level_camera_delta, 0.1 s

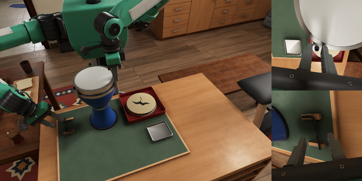R -399 683 538, 48 86 16, -82 51 -28, 43. L -99 456 582, 0 100 0, -19 0 98, 17. Base. Camera 753, -3 68 74, 100 4 0

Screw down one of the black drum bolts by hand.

R500500500 L500500501500522500486 B500500500
